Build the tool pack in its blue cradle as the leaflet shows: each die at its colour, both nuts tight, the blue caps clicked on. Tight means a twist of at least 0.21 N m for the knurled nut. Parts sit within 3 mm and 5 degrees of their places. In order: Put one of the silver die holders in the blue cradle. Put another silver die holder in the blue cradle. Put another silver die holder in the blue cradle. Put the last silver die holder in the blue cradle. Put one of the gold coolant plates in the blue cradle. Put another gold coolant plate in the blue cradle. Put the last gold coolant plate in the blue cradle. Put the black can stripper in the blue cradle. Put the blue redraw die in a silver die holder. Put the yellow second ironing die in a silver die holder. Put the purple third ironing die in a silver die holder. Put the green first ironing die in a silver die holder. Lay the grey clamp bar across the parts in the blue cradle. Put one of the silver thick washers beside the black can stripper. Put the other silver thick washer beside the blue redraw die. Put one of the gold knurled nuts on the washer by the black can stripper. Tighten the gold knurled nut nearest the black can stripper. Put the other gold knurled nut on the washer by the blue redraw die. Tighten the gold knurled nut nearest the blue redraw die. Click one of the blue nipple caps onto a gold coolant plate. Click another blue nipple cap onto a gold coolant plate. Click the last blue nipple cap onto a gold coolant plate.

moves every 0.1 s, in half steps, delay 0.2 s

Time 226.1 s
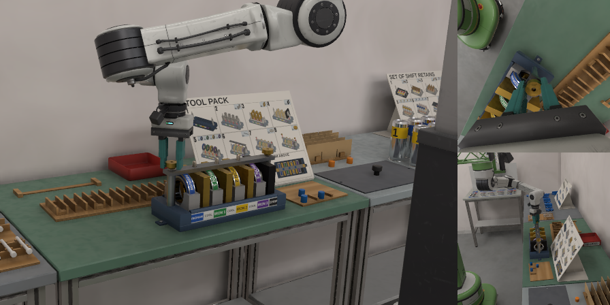C515 R469609617501600500406501535030e453528539

R500500500500610500500
R500500500500610500500e498494501
R499500498500610500500e502504499
R500500500500608500500
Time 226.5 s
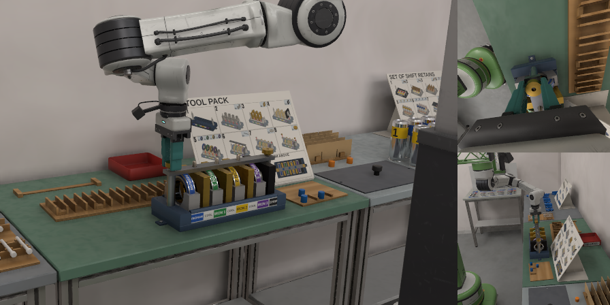C515 R469609617500600500462500592030e452526540

R500500500500608500500e500500500
R500500500501610502500e502506495
R500500500501606502510
R500500500500590500509e498494501
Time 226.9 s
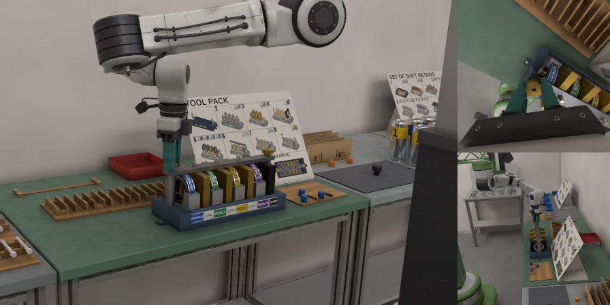C515 R469609617500600500541500591030e452527540

R500500500500566500500
R500500500500514500500
R502500499500460500500
R502498499500420500500
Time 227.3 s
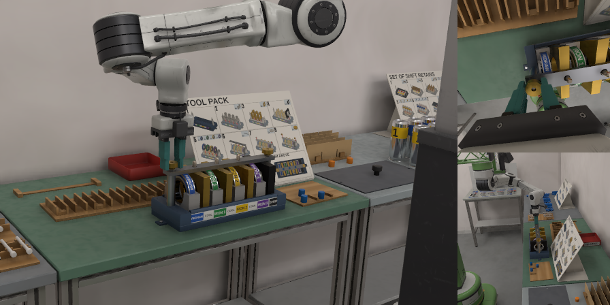C515 R469609617500600500584500554039e452526540

R500498500500400500500
R498500501500394500500
R500500500500392500500
R500500500500392500500
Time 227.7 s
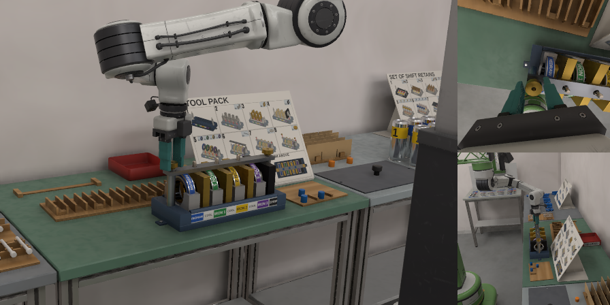C515 R469609617500600500538500593039e454533538

R502500499500392500500
R502500499500392500500e514534496
R500498500500392500500
R500500500500392500500
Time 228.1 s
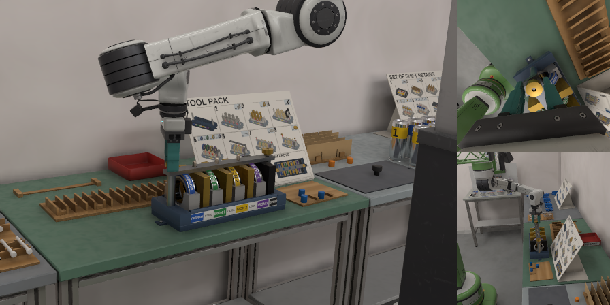C515 R469610617500600500459500591039e457541536

R500500500500392500500
R500500500500392500500
R500500500499392498500e522542499
R500500500499392498500
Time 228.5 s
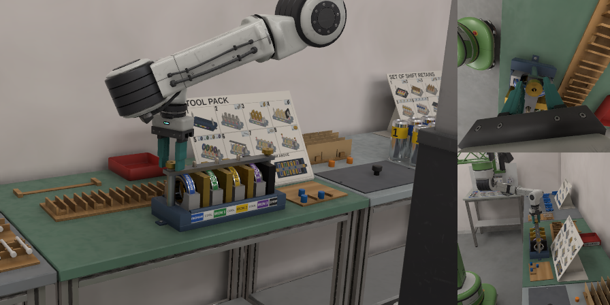C515 R469609617500600500406500533039e461551535

R500500500500392500500
R502500499500392500500e521536501
R500498500500392500500e507512501
R500498500500392500500e505508502
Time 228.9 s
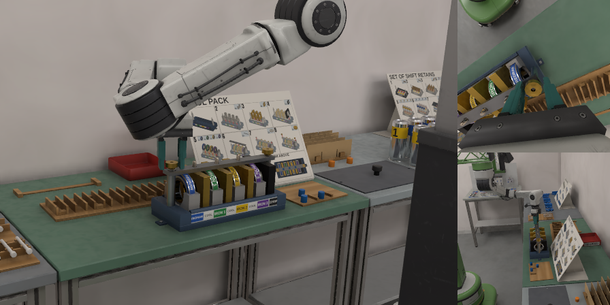C515 R469610617501600500407501463039e466558535

R500500500500392500500e501502502
R500500500500392500500e496494500
R500500500500392500500e501500502
R502500499500392500500e500500500
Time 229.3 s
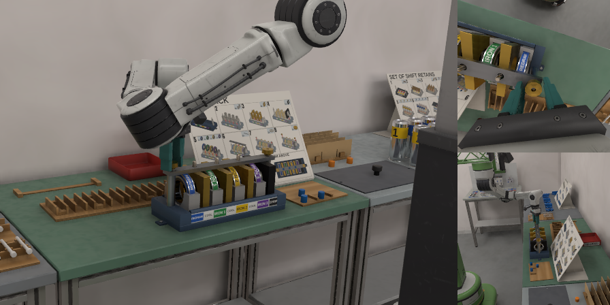C515 R469610617500600501472501404039e467560535

R500500500500396500481e504506500
R500498500500410500500e500500500
R500498500502430499500e502502499
R500500500500460500500
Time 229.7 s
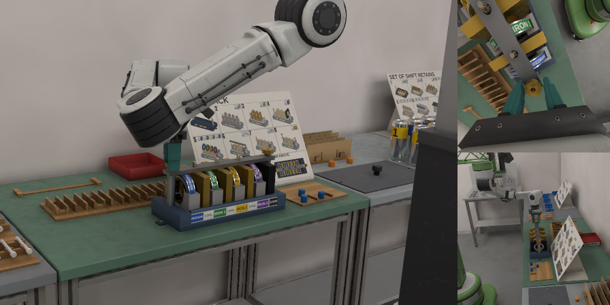C515 R469609617500600500548500412039e467561535

hold
hold
hold
hold
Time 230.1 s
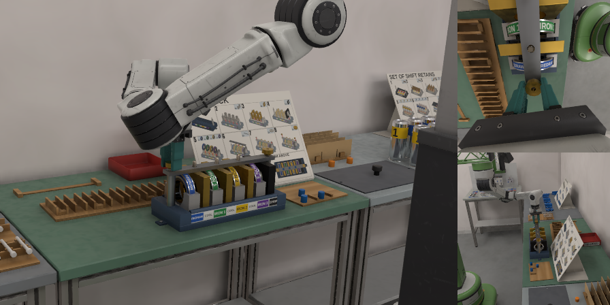C515 R469609617500600500568500427029e467561535

hold
R502500499500528500500
R502500499500558500500
R502500499500582500500e477460498
R502500499500598500500
R502500499500606500500
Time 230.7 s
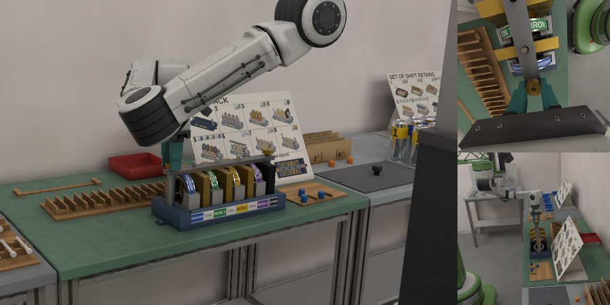C515 R469609617500600500545500411029e464556535

R502500499500608500500e475452503
R502500499500608500500
R502500499500608500500
R502500499500608500500e481454507
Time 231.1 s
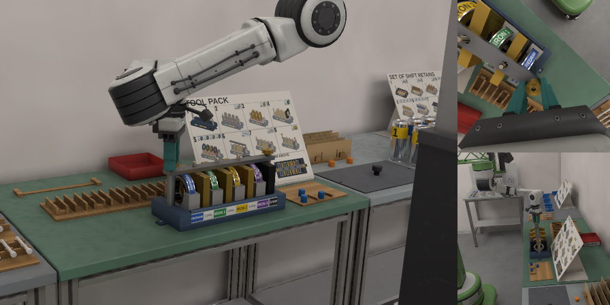C515 R469609617500600500469501405029e459547535

R502500499500608500500
R501500497500608500500
R501500497500608500500
R501500497501608502500e486458513
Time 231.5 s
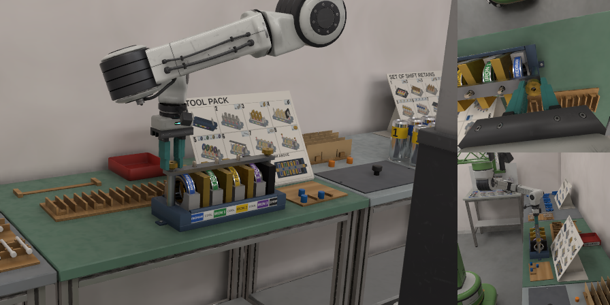C515 R469609618501600500410501456029e456538537

R501500497501608502500
R501500497501608502500
R501500497499608503500
R499500498499608503500
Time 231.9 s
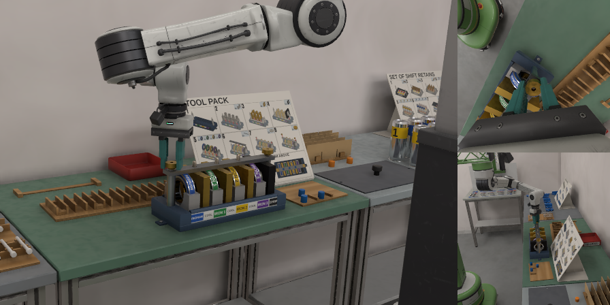C515 R469610618501600500403501525029e453531539

R499500498501608502500e499494503
R499500498501606502500
R499500498501606502500e498490501
R499500498501608502500e503506497
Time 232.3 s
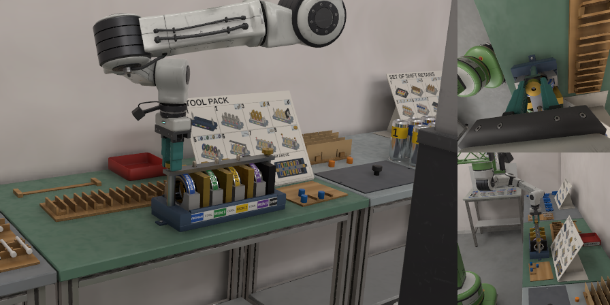C515 R470610617501600500460500591029e452526541

R499500498501608502500
R500500500501606502500e502508495
R500500500501604502510
R500500500501590502500
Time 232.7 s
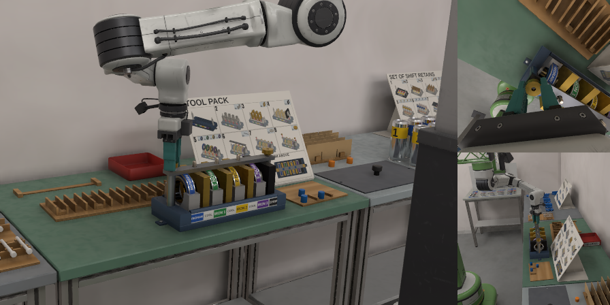C515 R470610617500600500528500596029e452526541

R500500500501566502500
R500500500500514500500
R500498500500462500500
R500500500500424500500
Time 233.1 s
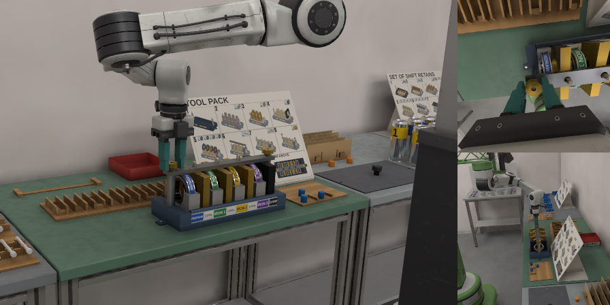C515 R469610617500600500581500558039e451525541

R500500500500404500500
R500500500500398500500
R500498500501398502500
R500500500500398500500
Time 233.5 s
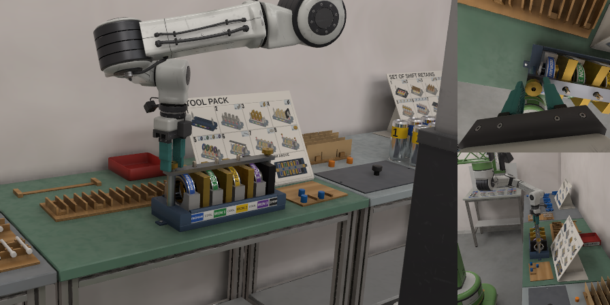C515 R469610617500600500536500593039e453531539

R500500500500396500500
R500500500500396500500
R500500500500398500500
R500500500500398500500e515534493
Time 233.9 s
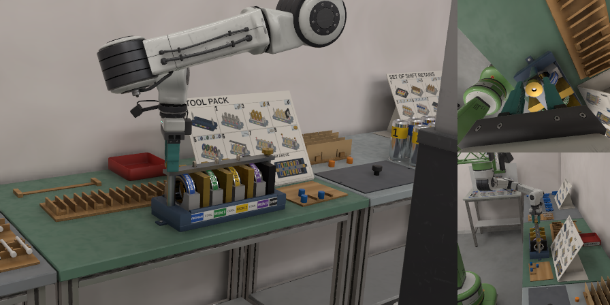C515 R469610617500600500460500592039e456540536

R500500500500398500500
R502498499500398500500
R502500499500396500500
R500500500500396500500
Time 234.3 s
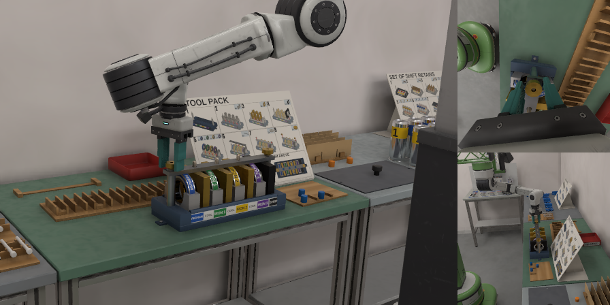C515 R469610617500600500408500539039e460548535

R500500500500398500500e521540501
R500500500500398500500
R500498500500398500500e521536503
R500498500500396500500e510516502
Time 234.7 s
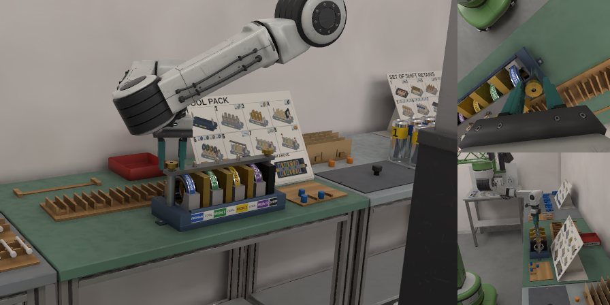C515 R469610617500600500407500463039e465558535

R502500499500396500500e501502502
R500500500500398500500e503504501
R500500500500398500500e500500500
R500500500500398500500e502502499
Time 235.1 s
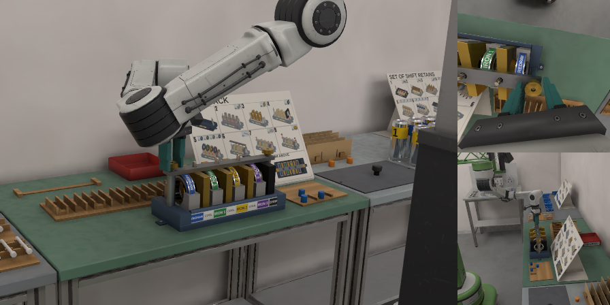C515 R469610617500600500460500409039e467560535

R500500500502398499500e502502499
R500500500502396499500e497494497
R500498500500400500481e498498501
R500498500500414500500e496494502
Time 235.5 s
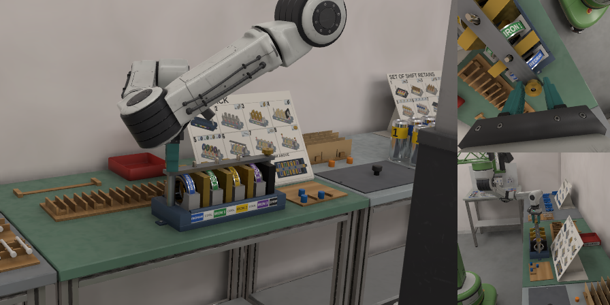C515 R469610617500600501535501406039e467560535

R501500502502434499500e500500500
R500500500500462500500
hold
hold
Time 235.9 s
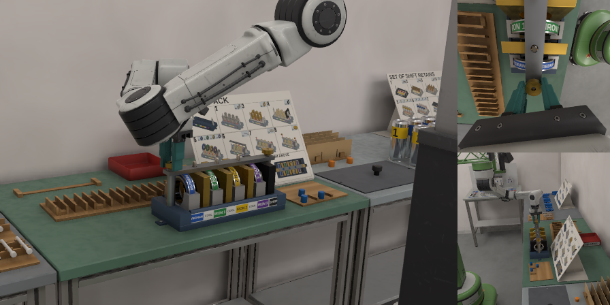C515 R469610617500600501580500440030e467560535

hold
hold
hold
R500500500500526500500
R500500500500554500500
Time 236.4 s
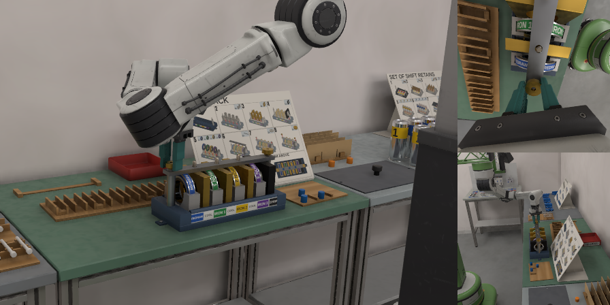C515 R469610617500600500581500442030e467560535

R502500499500576500500e479462497
R502500499500592500500
R502500499500600500500
R502500499500600500500e478456504
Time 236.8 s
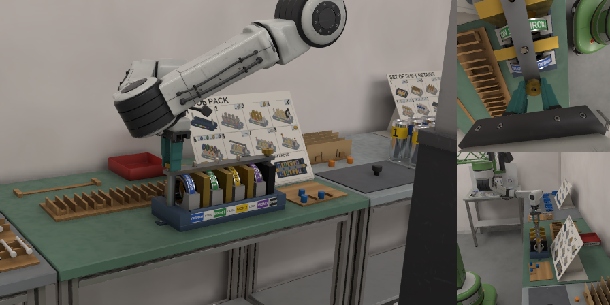C515 R469610617500600500549500413029e464556535

R502500499500600500500
R502500499500602500500
R502500499500602500500e481456507
R502500499498600501500
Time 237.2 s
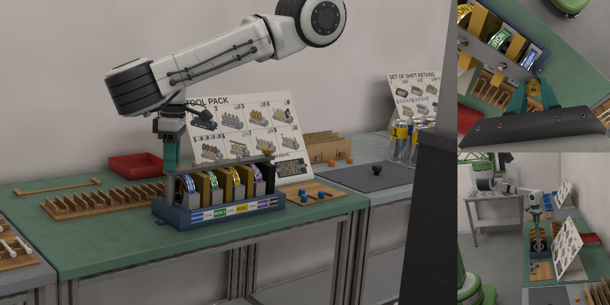C515 R469610617500600500467501406029e458545535

R502500499498600501500
R501500497498602501500
R501500497500602500500
R501500497501600502500e489464510
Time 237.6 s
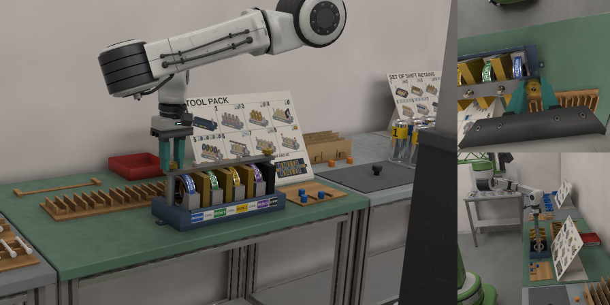C515 R469610618501600500411501454029e455536537

R501500497499600503500
R501500497499598503500
R501500497498584501500
R501500497499568503500e493474508
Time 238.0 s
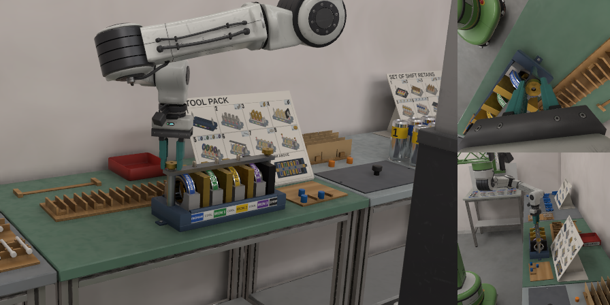C515 R469610618501600500404500526029e453529539

R499500498499554503500
R499500498499546503500e500502500
R499500498499544503500e505520491
R499500498500542500500
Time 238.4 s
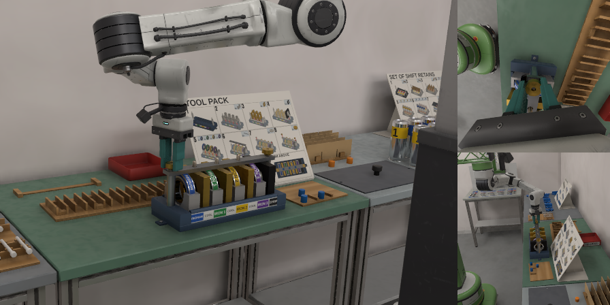C515 R469610617500600500424500565029e452527540

R499500498501542502500
R499500498501542502500
R499500498501542502500
R499500498501542502500
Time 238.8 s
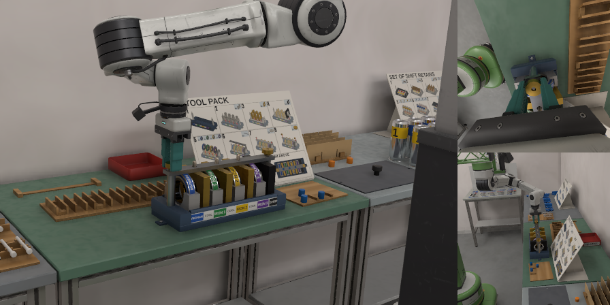C515 R469610617500600500448500586029e452527540

R499500498501542502500e504510498
R499500498501542502500e506518493
R499500498501542502500
R499500498501542502500
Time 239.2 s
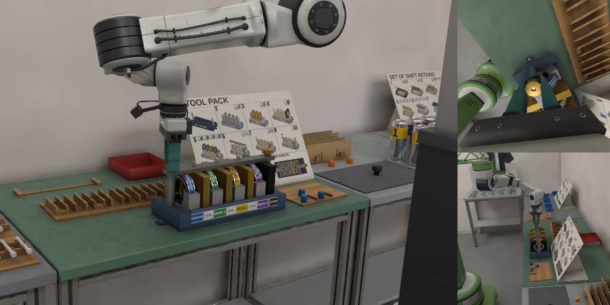C515 R469610617500600500478500597029e452528540

R499500498501544502500
R499500498501542502500
R499500498501532502500
R500500500500520500500
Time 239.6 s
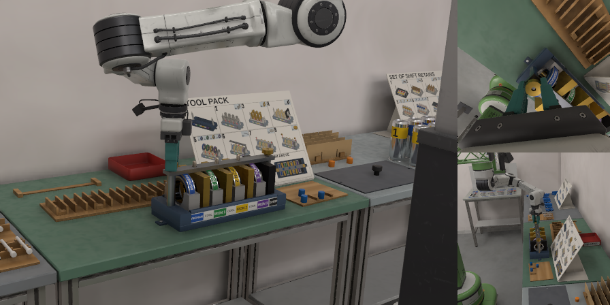C515 R469610617500600500509500600029e452526541

R500500500500498500500
hold
hold
hold
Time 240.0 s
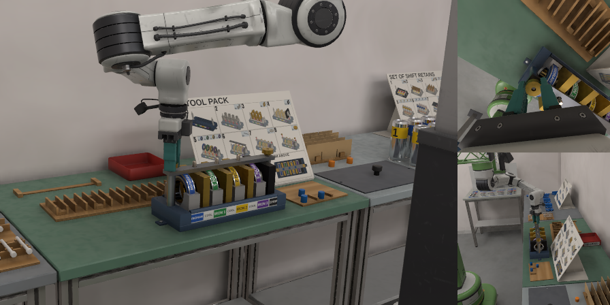C515 R469610617500600500514500599029e452526541

hold
R500500500500504500500
R500500500500508500500
R500500500500512500500
R500500500500512500500
hold
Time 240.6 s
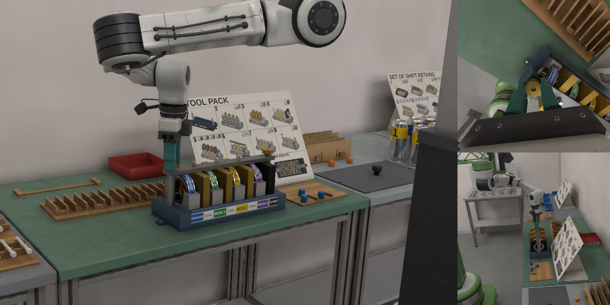C515 R469610617500600500516500599029e452525541

hold
R500500500500504500510
hold
hold
hold
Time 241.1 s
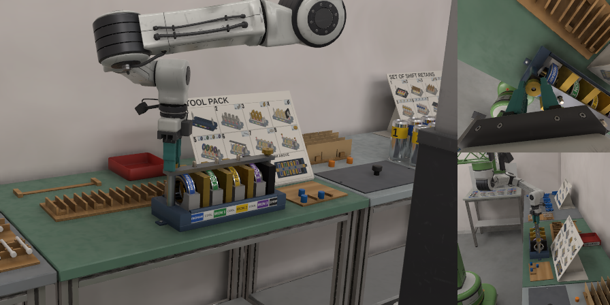C515 R469610617500600500520500598029e452525541

hold
hold
R502494499
R502468499e503502488
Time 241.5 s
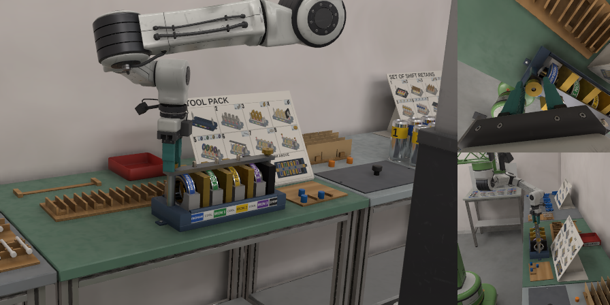C515 R469610617500600500521500598039e452525541

R503440501500498500490e505504482
R515426508500492500500e505514491
R534428517500482500500e499508516
R563454532500468500500
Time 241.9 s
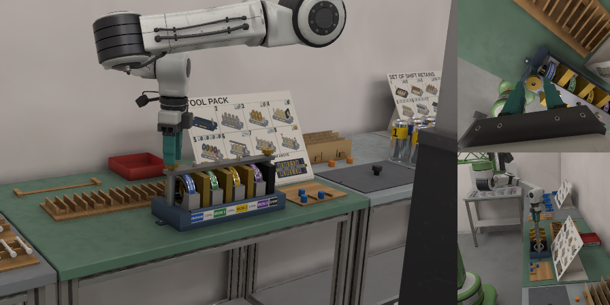C515 R470601618500600500519500598039e452526538

R587482545500456500500
R604500553500448500500
R609508555500444500500e497526616
R613512558500442500500e506528627
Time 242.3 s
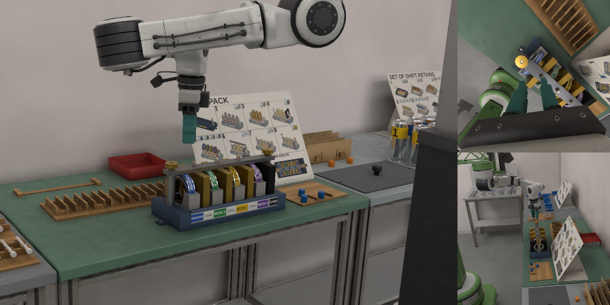C515 R485593625500600501493499600029e451531553

R613512558499442498500e520540628
R613512558499442498500e532548626
R612514556500442500500e545550625
R612514556500442500500e556550620
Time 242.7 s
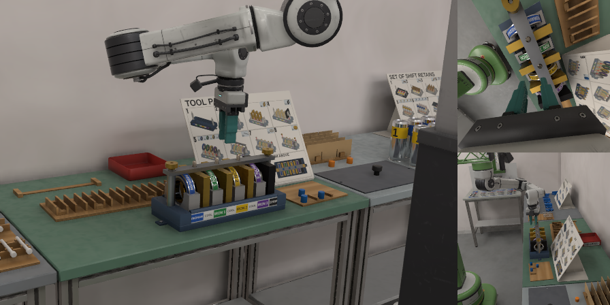C515 R509595638500600500452500588029e454539581

R612512556502440499500e566546615
R612512556502440499500
R612512556500442500500
R607518554500446500500
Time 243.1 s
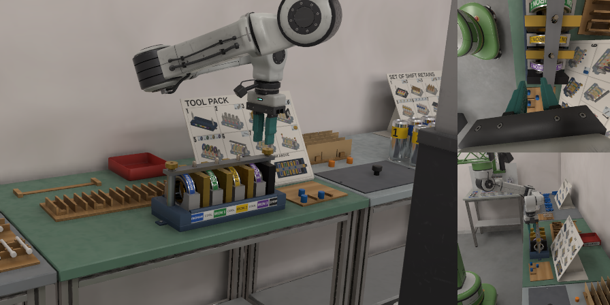C515 R533598650500600500419500559029e468549606

R598530549502450499500e583532570
R571558535502462499500e563536537
R546584523502476499500e544542508
R520600510e527546487
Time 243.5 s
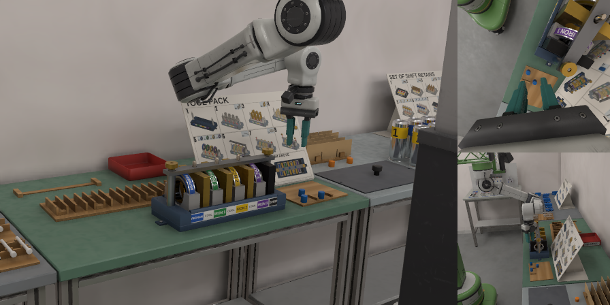C515 R555604662500600499403500524029e486557621

R505604502e515544475
R497588499e509534476
R497562499
R498530501
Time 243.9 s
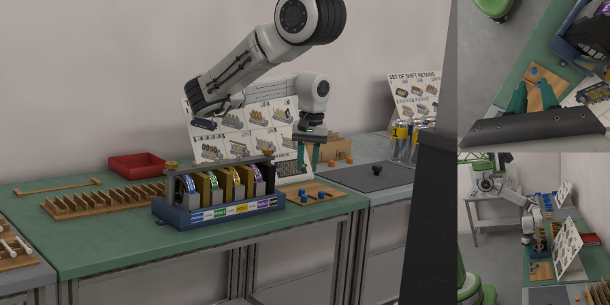C515 R560625664500600499401500517029e491566618

hold
R500500500
hold
R500502500500498500500
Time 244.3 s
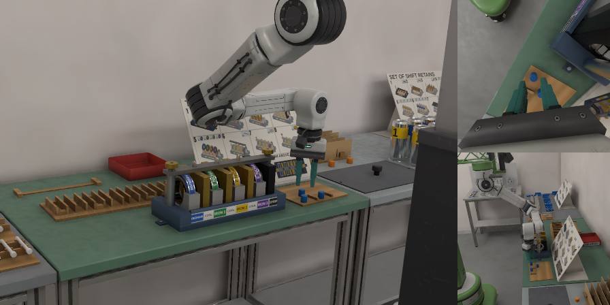C515 R559631664500600500402500517029e491567617

R499518498
R501536497500496500500
R499542498
R500538500
R500528500
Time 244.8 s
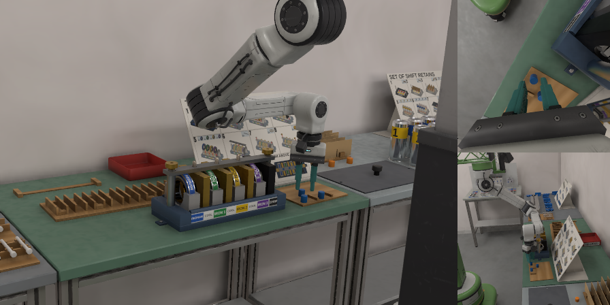C515 R559637663500600500401500515029e492570615

R500520500
R500510500
hold
hold
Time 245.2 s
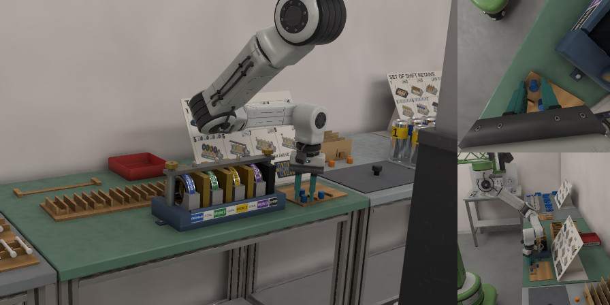C515 R559642664500600500401500515029e494572614

R502500499500500500471
hold
hold
hold
hold
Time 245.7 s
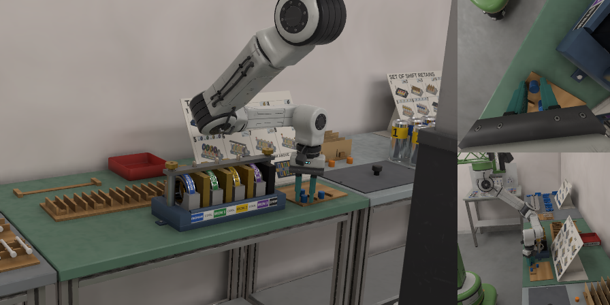C515 R560643663500600500401500515019e494572614

hold
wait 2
R500472500e491486509
R500440500e484476514
R500412500e482468517
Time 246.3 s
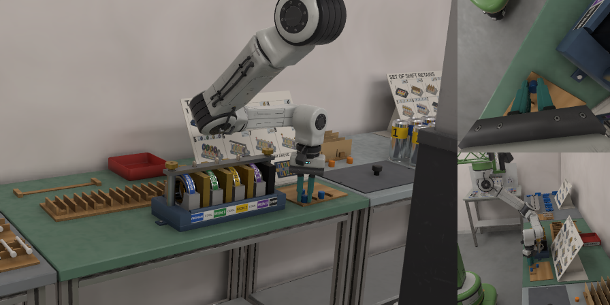C515 R560642663500600500401500515018e493571615

R500396500e481462522
R500386500e484456527
R497386499e486456526
R482400495498508501500e476456515
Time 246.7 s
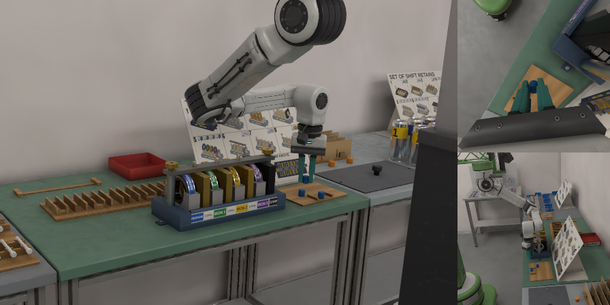C515 R559622663500600500401500515018e489563620

R464418488498518501500e459442506
R435446479500530500500e434434482
R410472471500542500500e420446451
R394488467497548499500e420462427
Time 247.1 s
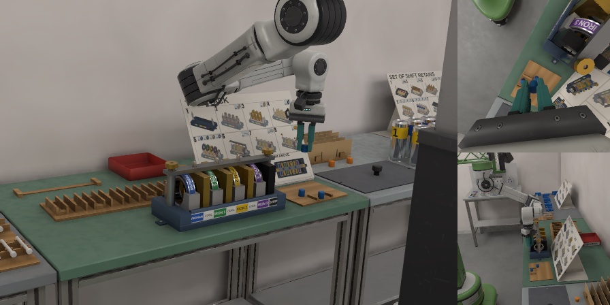C515 R554602662500600500403500524018e480551620

R391494465498552501500e423466415
R389498465498552501500e429466409
R392498466498550501500e438464410
R407500470500544500500
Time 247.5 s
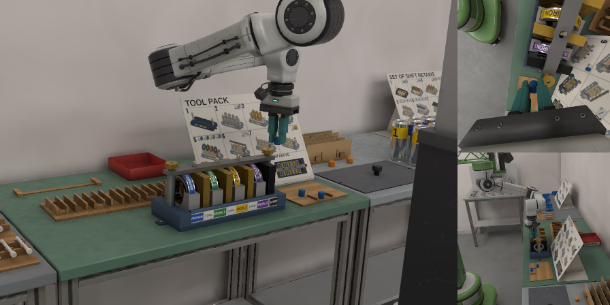C515 R531600654500600500418500558018e463543602

R429506476500536500500
R456520485500522500500
R477530493501510502500
R492522497501504502500
